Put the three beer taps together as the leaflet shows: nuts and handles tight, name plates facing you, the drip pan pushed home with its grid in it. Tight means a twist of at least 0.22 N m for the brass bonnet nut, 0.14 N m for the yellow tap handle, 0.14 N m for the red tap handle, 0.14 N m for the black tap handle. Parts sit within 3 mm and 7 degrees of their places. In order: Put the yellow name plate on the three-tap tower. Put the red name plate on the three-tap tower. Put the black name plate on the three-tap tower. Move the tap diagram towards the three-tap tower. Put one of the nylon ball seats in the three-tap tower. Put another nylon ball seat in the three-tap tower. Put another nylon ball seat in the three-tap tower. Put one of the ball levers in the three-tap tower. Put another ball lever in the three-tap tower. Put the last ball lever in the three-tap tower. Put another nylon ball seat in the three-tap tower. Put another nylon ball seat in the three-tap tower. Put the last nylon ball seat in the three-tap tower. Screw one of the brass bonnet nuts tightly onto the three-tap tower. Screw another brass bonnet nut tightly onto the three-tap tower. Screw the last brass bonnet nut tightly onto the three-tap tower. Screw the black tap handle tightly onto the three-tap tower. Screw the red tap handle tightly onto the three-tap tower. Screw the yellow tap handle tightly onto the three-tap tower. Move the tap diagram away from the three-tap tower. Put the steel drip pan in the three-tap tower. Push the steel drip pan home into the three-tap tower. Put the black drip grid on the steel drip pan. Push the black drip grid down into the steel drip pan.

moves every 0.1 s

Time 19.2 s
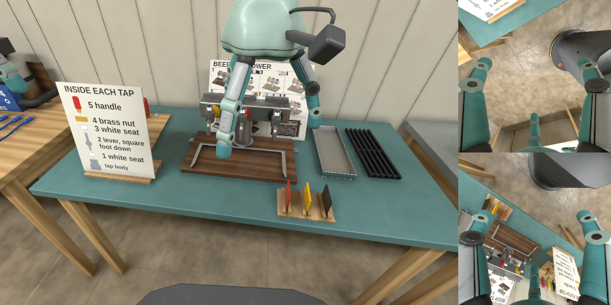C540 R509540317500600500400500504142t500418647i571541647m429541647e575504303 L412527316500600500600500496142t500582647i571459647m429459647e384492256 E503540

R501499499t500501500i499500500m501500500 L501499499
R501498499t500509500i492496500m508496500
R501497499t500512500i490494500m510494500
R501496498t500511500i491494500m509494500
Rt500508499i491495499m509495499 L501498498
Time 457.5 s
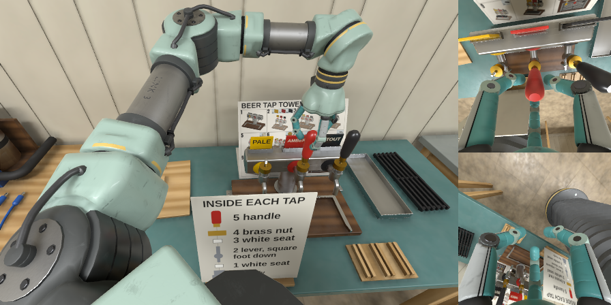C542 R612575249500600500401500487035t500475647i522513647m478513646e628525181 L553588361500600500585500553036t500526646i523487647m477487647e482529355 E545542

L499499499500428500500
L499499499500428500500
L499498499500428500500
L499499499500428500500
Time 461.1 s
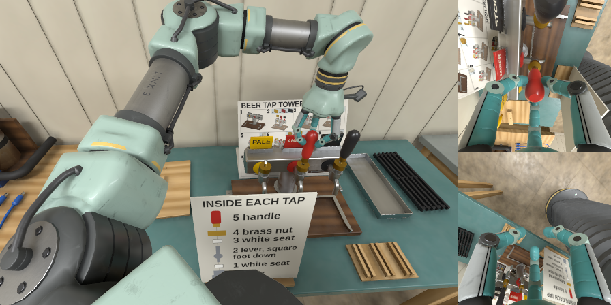C542 R611575249500600500401500487035t500475647i522513647m478513646e627525181 L553589361500600500557500418026t500521646i518490646m482490647e482526354 E545542

L498498499500577500500
L499498499499576500500
L498498499499576500500
L498498499500576500500
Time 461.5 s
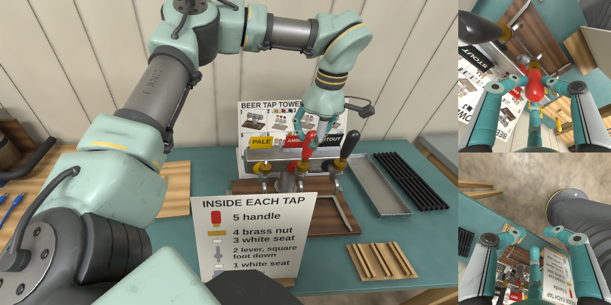C542 R611575249500600500401500487035t500475647i522513647m478513646e627525181 L553589361500600500479500402026t500521646i518490646m482490647e482524353 E545542

L498498499500573500500
L498498499500554500500
L499498499500531500500
Lt500493498i491504496m510505496
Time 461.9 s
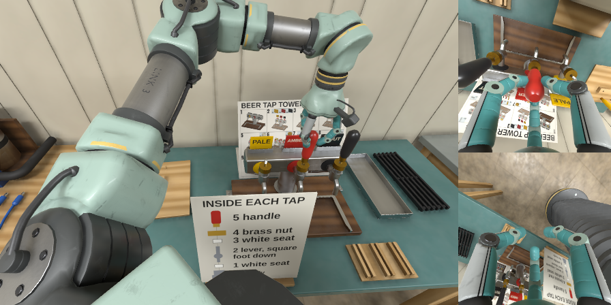C542 R611575249500600500401500487035t500475647i522513647m478513646e627525181 L552589361500600500431500428026t500521646i518490646m482489647e482523353 E545542

Lt500495499i493503497m508504497
Lt500495498
hold
L498498499500502500500t500497499i496502498m505502498
L498498499500504500500t500500501i499500500m501500500
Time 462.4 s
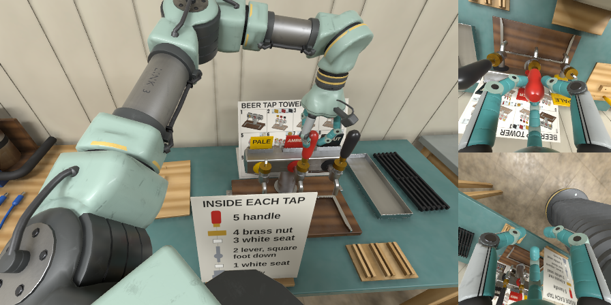C542 R612575249500600500401500487035t500475647i522513647m478513646e628525181 L553589361500600500428500430027t500521647i518489647m481489647e482523353 E545542

L498498499500494500500t500501500i501499500m499499500
L499499499500472500500t500503500i502499500m498499500
L499499499500450500500t500504499i503499499m497498499
L499499500500436500500t500504500i503498500m497498500
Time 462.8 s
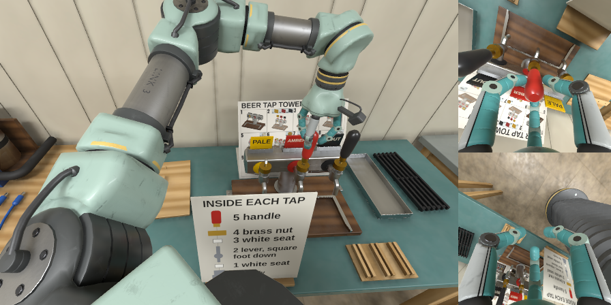C542 R612575249500600500401500487035t500475647i522513647m478513646e628525181 L553589361500600500445500417032t500524647i520488647m479488647e482523353 E545542

L499499500500430500500i502499500m497498500
L498499500500429500500m498499500
L498499499500428500500i501500500
L498499499500428500500
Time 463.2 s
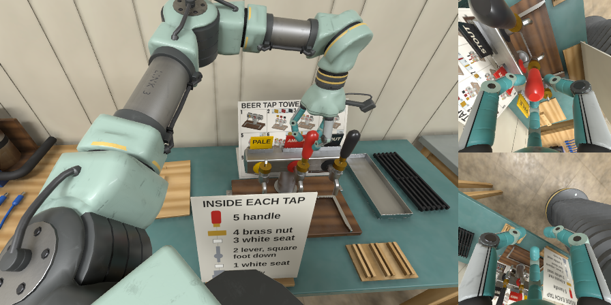C542 R612575249500600500401500487035t500475647i522513647m478513646e628525181 L553589361500600500527500404037t500526647i522487647m477486647e482524354 E545542

L499499499501428500500
L499499499501428500500m500501500
L499499499500428500500
L499499499500428500500
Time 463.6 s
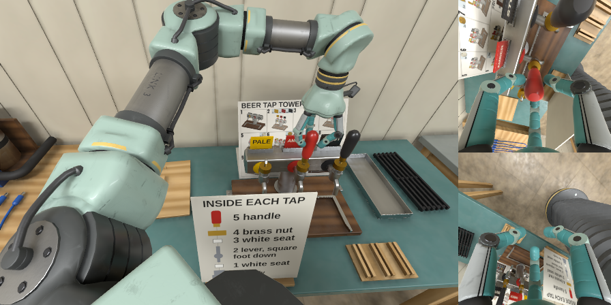C542 R612575249500600500401500487035t500475647i522513647m478513646e628525181 L553589361500600500587500451037t500526647i523487647m476487647e482526354 E545542

L499499500500428500500
L499499499500428500500
L498499499500428500500
L499499499501428500500
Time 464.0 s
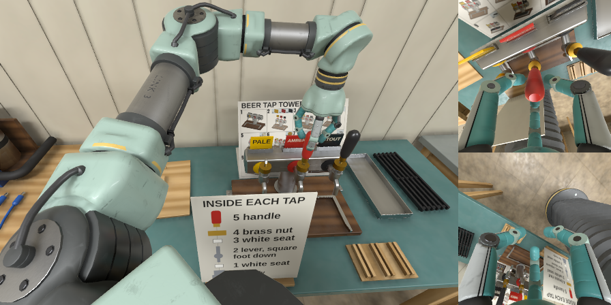C542 R612575249500600500401500487035t500475647i522513647m478513646e628525181 L553589361500600500599500517037t500526647i523487647m477487647e482528355 E545542

L499498499500428500500
L499499499500428500500
L499499499500428500500
L499499500500429500500
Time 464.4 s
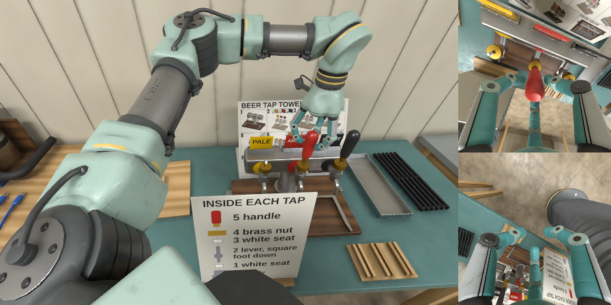C542 R612575249500600500401500487035t500475647i522513647m478513646e628525181 L553589361500600500550500587037t500526647i523487647m477487647e482530355 E545542

L499498499500429500500
L499499500500428500500
L498499499500428500500
L499499499500428500500
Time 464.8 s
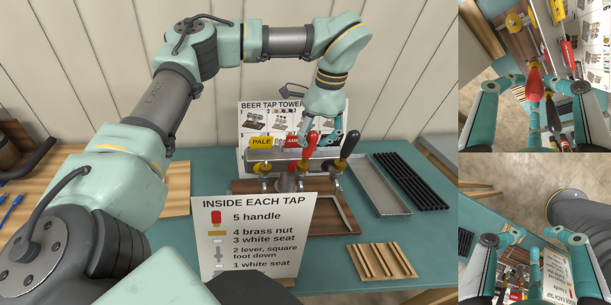C542 R612575249500600500401500487035t500475647i522513647m478513646e628525181 L553589361500600500484500599037t500526647i523487647m477487647e482533356 E545542

L498499499500428500500e504515503
L499499499500428500500
L499499499500428500500t500494500i496502500m505502500
L499499500500428500500
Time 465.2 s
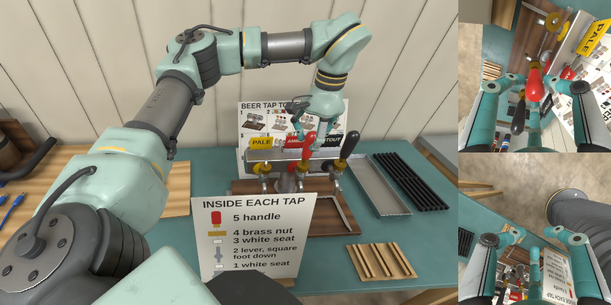C542 R612575249500600500401500487035t500475647i522513647m478513646e628526181 L553589361500600500414500550033t500524647i522488647m478488647e482538357 E545542

L499499500500428500500t500494500i496502500m505503500
L499498500500428500500t500499500i496502500m505503500
L499499499500452500500i498501500m501501499
L499499498500495500500t500495498i495502498m505503498
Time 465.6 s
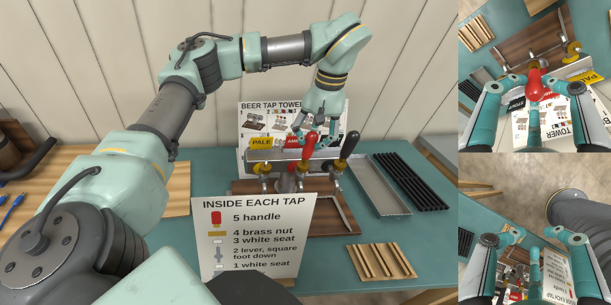C542 R612575249500600500401500487035t500475647i522513647m478513646e628526181 L553589361500600500401500485028t500522647i520489647m481489647e483541357 E545542

L499499499500536500500t500491496i491504496m509505495
L498499499500562500500t500489496i489506495m511507495
L499498499500573500500m512506494
L499498499500576500500
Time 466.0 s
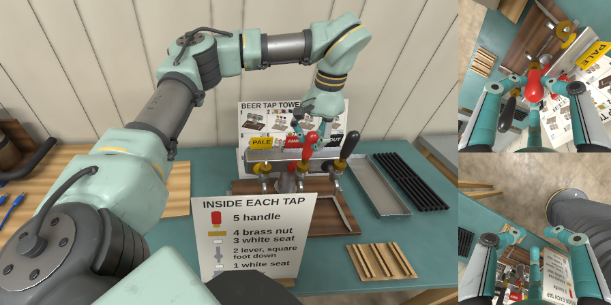C542 R612575249500600500401500487035t500475647i522513647m478513646e628526181 L553590361500600500406500535026t500520647i518489646m481490647e482539357 E545542

L499498499500576500500i491507495
L499498499500576500500t500491496m511506495
L499498499500576500500
L499498499500577500500
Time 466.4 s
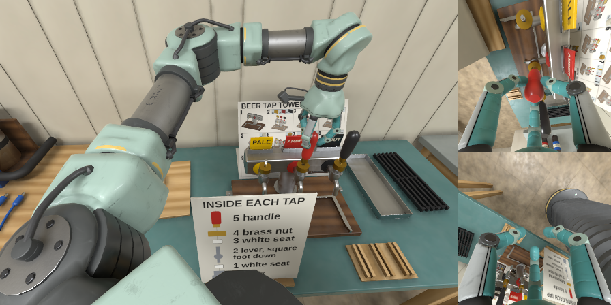C542 R611575249500600500401500487035t500475647i522513647m478513646e628526181 L553590361500600500473500596025t500520647i518489646m481490647e482535356 E545542

L499498499500577500500
L499498498500577500500
L499498498500576500500
L499498498500576500500
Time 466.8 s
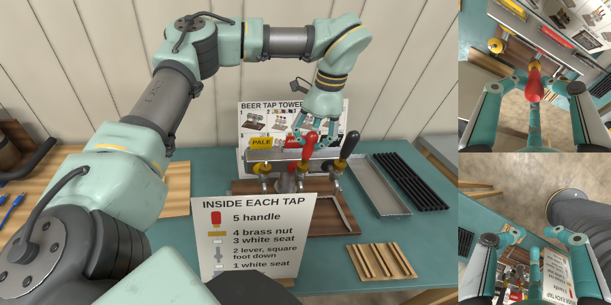C542 R611575249500600500401500487035t500475647i522513647m478513646e628526181 L553590361500600500553500585026t500520647i518489646m481490647e482532356 E545542

L498498498500576500500
L498498499500577500500
L498498499500577500500
L499498499500577500500
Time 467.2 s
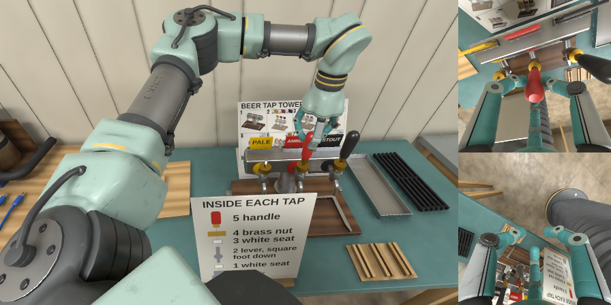C542 R611575249500600500401500487035t500475647i522513647m478513646e627526181 L553590361500600500598500518026t500521647i518490646m481490647e482529355 E545542

L498498499500576500500
L498498499500576500500
L498498499500576500500
L498498499500576500500
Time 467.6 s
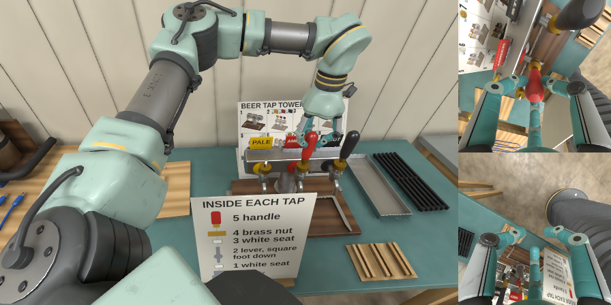C542 R611575249500600500401500487035t500475647i522513647m478513646e627526181 L553590361500600500580500440026t500521647i518490646m482490647e482527354 E545542

L498498499500577500500i492507495m511505495
L498498499500577500500
L499498499500577500500
L499498499500576500500
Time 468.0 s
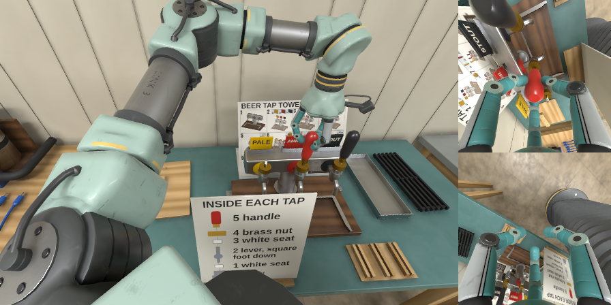C542 R611575249500600500401500487035t500475647i522513647m478513646e628526181 L553590361500600500509500400026t500520647i519490646m482489647e482525354 E545542

L499498499500576500500
L499498499500576500500
L499498499500564500500
L499498499500542500500
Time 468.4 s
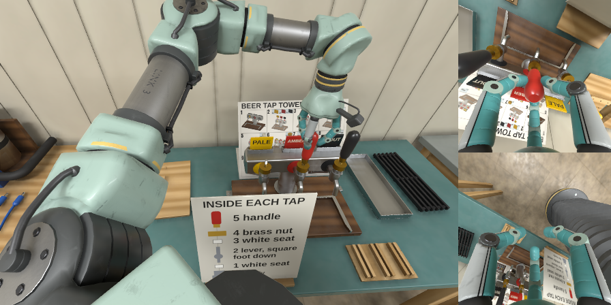C542 R611575249500600500401500487035t500475647i522513647m478513646e628526181 L553590361500600500437500422026t500520647i519490646m482489647e482524353 E545542

L499498499500521500500
hold
hold
hold
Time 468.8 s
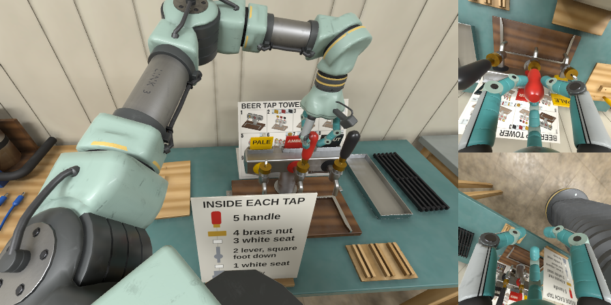C542 R612575249500600500401500487035t500475647i522513647m478513646e628526181 L553590361500600500429500430026t500520647i519490646m482489647e482523353 E545542

L499498499500503500500t500493498i493505497m508505497
L499498499500502500500t500498499i498502499m503502499
L499498499500484500500t500501500i501500500m499500500
L499498499500461500500t500502500i502499500m498499500
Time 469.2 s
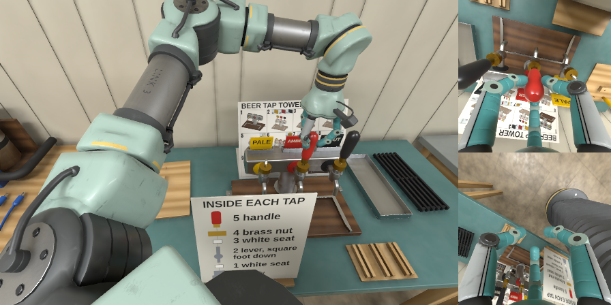C542 R612575249500600500401500487035t500475647i522513647m478513646e628526181 L553590361500600500433500426028t500522647i520490646m481488647e482523353 E545542

L499498499500441500500t500503500i503498500m497498500
L499499500500432500500t500504500i503498500m497498500
L499499500500429500500i502499500
L499499500500428500500
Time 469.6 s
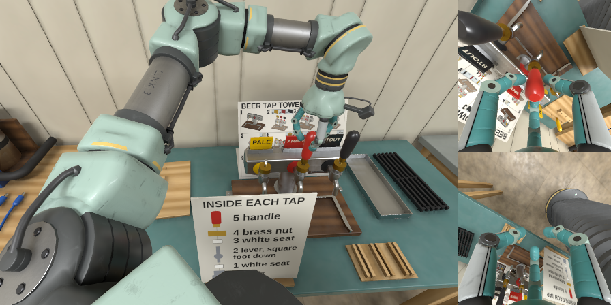C542 R612575249500600500401500487035t500475647i522513647m478513646e628526181 L553590361500600500498500400035t500526647i523488646m478486647e482525354 E545542

L499499499500428500500i500499500
L498499499500428500500
L498499499501428500500m499500499
L498499499501428500500
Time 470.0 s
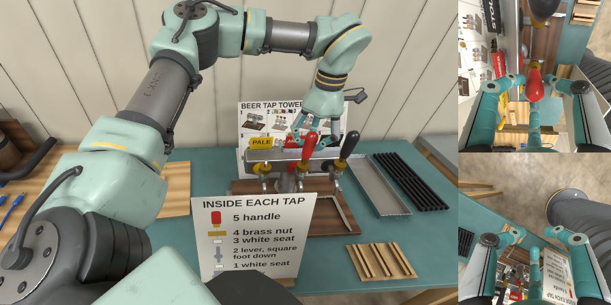C542 R612575249500600500401500487035t500475647i522513647m478513646e628526181 L553590361500600500569500428036t500526647i522487646m477486647e482526354 E545542

L499499499500428500500
L499499499500428500500
L499499499500428500500
L499499500500428500500
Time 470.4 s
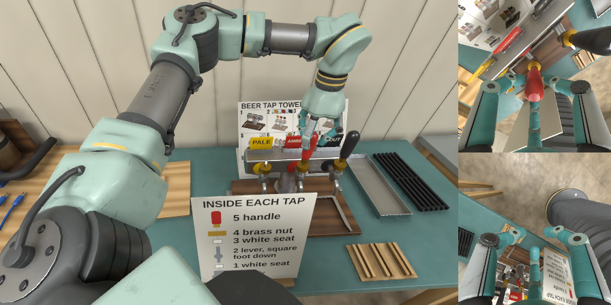C542 R612575249500600500401500487035t500475647i522513647m478513646e628526181 L553590361500600500600500498036t500526647i522487646m477486646e482528355 E545542

L499499500500428500500
L499499499500429500500
L499499499500429500500
L499499499500428500500
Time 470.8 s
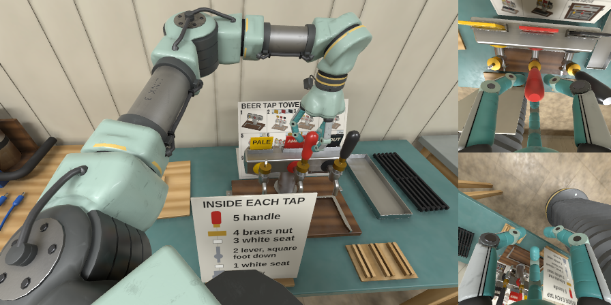C542 R612575249500600500401500487035t500475647i522513647m478513646e628526181 L553590361500600500573500568036t500526647i522487646m477486646e482530355 E545542

L499499499500428500500
L499499499500428500500
L498499499500428500500
L499498499500428500500
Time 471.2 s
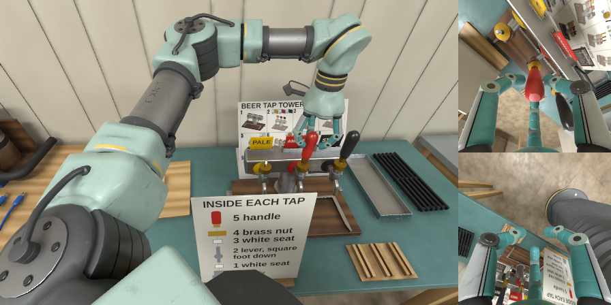C542 R612575249500600500401500487035t500475647i522513647m478513646e628526181 L553590361500600500503500600036t500526647i522487646m477486646e482533356 E545542

L498499499500428500500
L499499499500428500500
L499499500500428500500
L499499500500428500500t500495499i497502500m503502500
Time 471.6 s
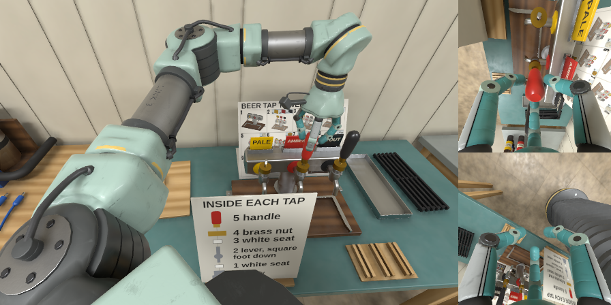C542 R612575249500600500401500487035t500475647i522513647m478513646e628526181 L553590361500600500432500573036t500526647i522487646m477486646e482535357 E545542

L499499500500428500500t500494499i496502500
L499499499500428500500i496502500m503502500
L499499499500428500500t500501500i496502500m503502500
L499498499500436500500t500501500i501500500m503502500
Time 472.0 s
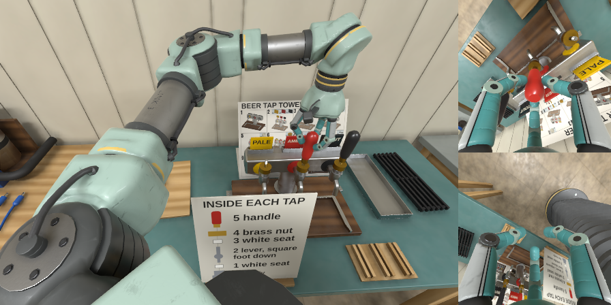C542 R612575249500600500401500487035t500475647i522513647m478513646e628526181 L553590361500600500401500513029t500522647i519489647m480488646e482539357 E545542

L499498499500473500500i501500500m503502500
L499499499500516500500t500499500i498501500m501500500
L499499499500552500500t500495499i493504498m504503498
L498499499500569500500t500495498i493504497m505503497
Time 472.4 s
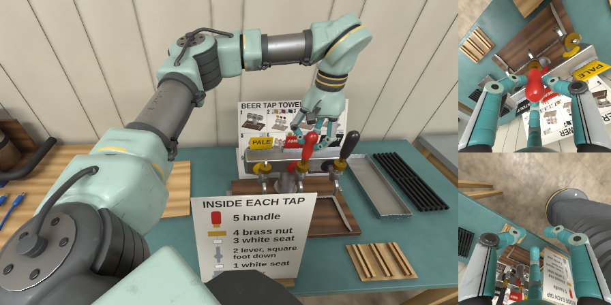C542 R612575249500600500401500487035t500475647i522513647m478513646e628526181 L553590361500600500400500506028t500523647i519489647m481489647e482539357 E545542

L498499499500575500500i495504498m505502498
L499499499500576500500t500496498i495505497m506502498
L499498500500576500500t500495498i494505497m507503497
L499498499500576500500t500494498i493506497m508504497
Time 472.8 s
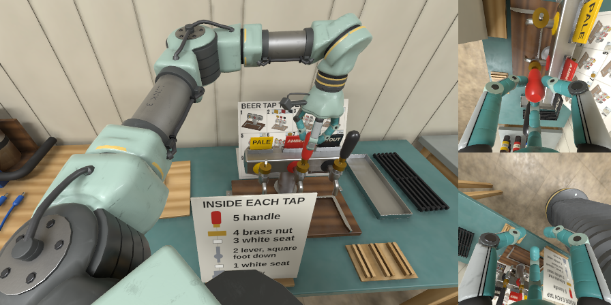C542 R612575249500600500401500487035t500475647i522513647m478513646e628526181 L553590361500600500445500583026t500522646i518489646m481490646e482535357 E545542

L499498499500576500500t500493497i492506496m508504496
L499498499500576500500i491507495m509505496
L499498500500577500500t500493497
L499498499500577500500
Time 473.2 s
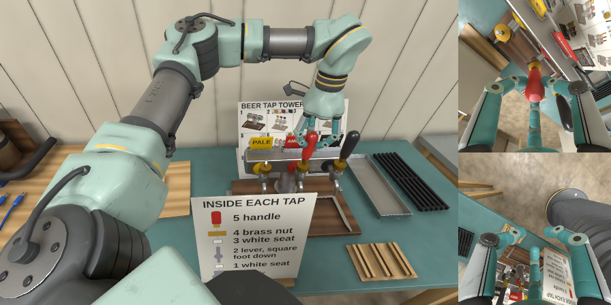C542 R612575249500600500401500487035t500475647i522513647m478513646e628526181 L553590361500600500524500597026t500521646i517489646m482490646e482532356 E545542

L499498499500577500500m509504496
L499498499500576499500
L499498499500576500500
L499498499500576500500
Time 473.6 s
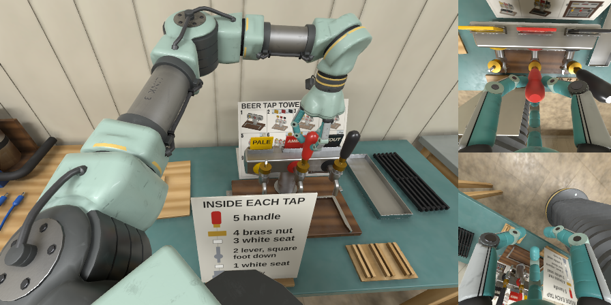C542 R612575249500600500401500487035t500475647i522513647m478513646e628526181 L553590361500600500588500548026t500521646i517489646m482490646e482530355 E545542

L499498499500577500500
L499498499500577500500
L499498499500577500500
L499498499500576500500
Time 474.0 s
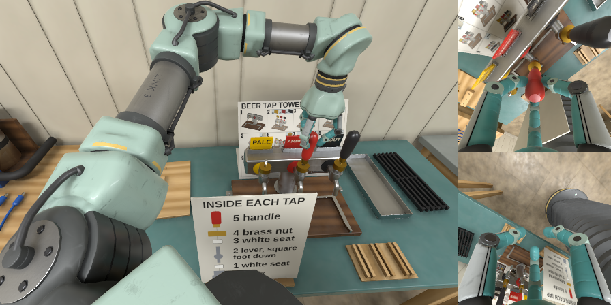C542 R612575249500600500401500487035t500475647i522513647m478513646e628526181 L553590361500600500594500467026t500521646i517489646m482490646e482527354 E545542

L499498499500576500500
L499498499499576500500i492508495
L499498499500577500500
L499498499500577500500
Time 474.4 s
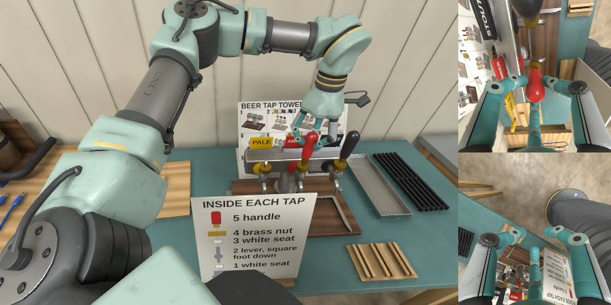C542 R611575249500600500401500487035t500475647i522513647m478513646e628526181 L553590361500600500540500408026t500521646i518490646m482490646e482525354 E545542

L499498498500577500500
L499498498500576500500
L499498499500576500500
L499498499500573500500
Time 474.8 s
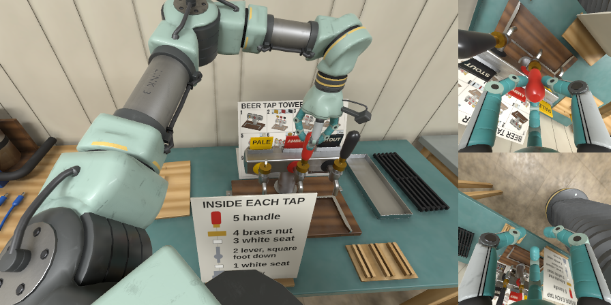C542 R611575249500600500401500487035t500475647i522513647m478513646e628526180 L553590361500600500459500409026t500521646i518490646m482489646e482524353 E545542

L499498499500554500500
hold
hold
hold
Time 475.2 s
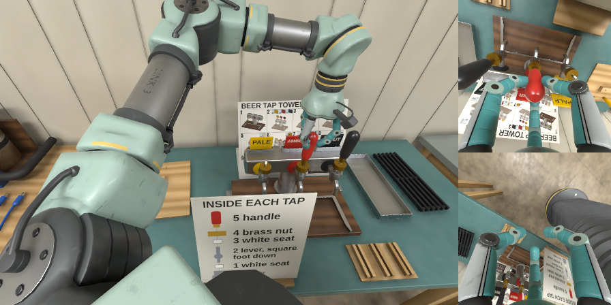C542 R611575249500600500401500487035t500475647i522513647m478513646e628526181 L553590361500600500429500429026t500521646i518490646m482489646e482523353 E545542

hold
hold
L499498499500503500500t500496499i496504498m504503498
L499498499500502500500t500499500i499500500m501500500
L499498499500484500500t500502500i501499500m499499500
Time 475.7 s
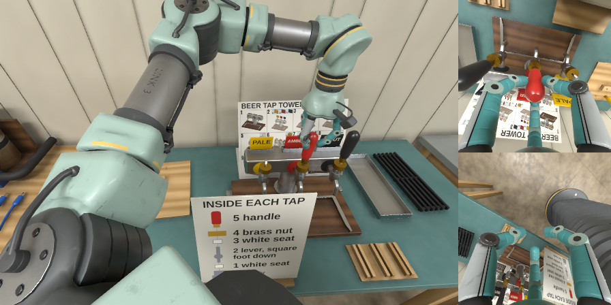C542 R611575249500600500401500487035t500475647i522513647m478513646e628526181 L553590361500600500428500431027t500522646i518489646m481489646e483523353 E545542

L499498499500461500500t500503500i503499500m498498500
L499499499500442500500m498499500
L498499499500432500500i502499500
L498499499500429500500
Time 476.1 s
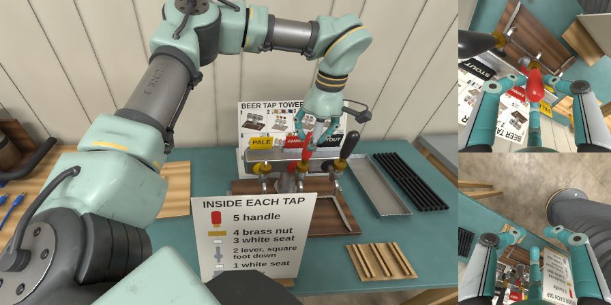C542 R612575249500600500401500487035t500475647i522513647m478513646e628526181 L553590361500600500479500402033t500525646i521488646m479488646e483524353 E545542

L498499500500428500500
L499499499500428500500i501499500m499499500
L499499499500428500500t500501500i502499500m498499500
L499499499500428500500
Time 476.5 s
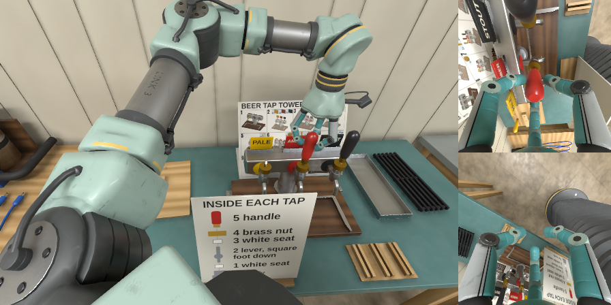C542 R612575249500600500401500487035t500475647i522513647m478513646e628526181 L553590361500600500554500416035t500525646i522487646m478487646e483525354 E545542

L499499500500428500500
L499499500501428500500
L498499500501428500500
L498499499501428500500
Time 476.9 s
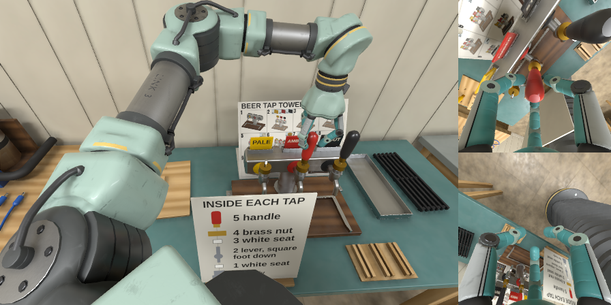C542 R612575249500600500401500487035t500475647i522513647m478513646e628526181 L553590361500600500598500479036t500526646i523487646m477487646e482527354 E545542

L498499499500429500500
L499499499500429500500
L499499499500428500500
L499499499500428500500
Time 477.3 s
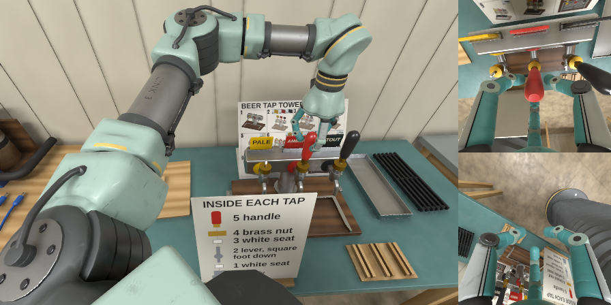C542 R612575249500600500401500487035t500475647i522513647m478513646e628526181 L553590361500600500585500553036t500526646i523487646m477487646e482529355 E545542

L499499499500428500500
L499498499500428500500
L499498499501428500500
L499499499500428500500
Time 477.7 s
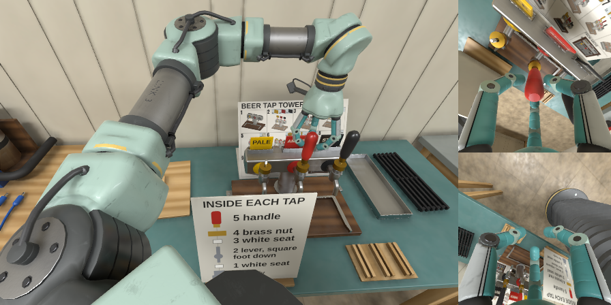C542 R612575249500600500401500487035t500475647i522513647m478513646e628526181 L553590361500600500522500597036t500526646i523487646m477487646e482531356 E545542

L499499499500428500500
L499499499500428500500
L499499500500428500500
L499499499500428500500
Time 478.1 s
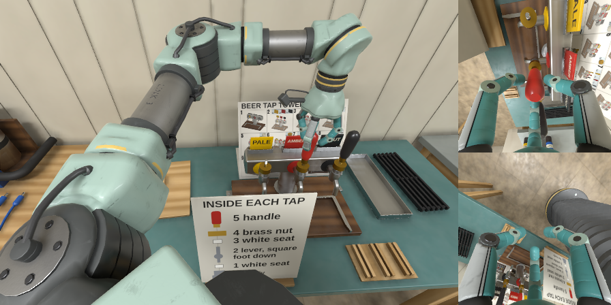C542 R612575249500600500401500487035t500475647i522513647m478513646e628526181 L553590361500600500447500585036t500526646i523487646m477487646e482534356 E545542

L499499500500428500500t500496500i497502500m503502500
L498499499500428500500t500495500i496502500
L498499499500428500500i496502500m504502500
L498499499500428500500i496502500m504502500
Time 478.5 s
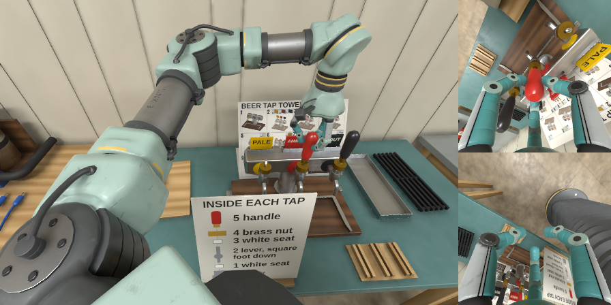C542 R612575249500600500401500487035t500475647i522513647m478513646e628526181 L553590361500600500403500523029t500522647i520489647m480489646e482537357 E545542

L499499499500435500500t500501500i496502500
L499499499500471500500t500497499i497502499m502502499
L499499499500513500500t500491496i491505495m509506495
L499499500500547500500t500486494i484509491m516510491
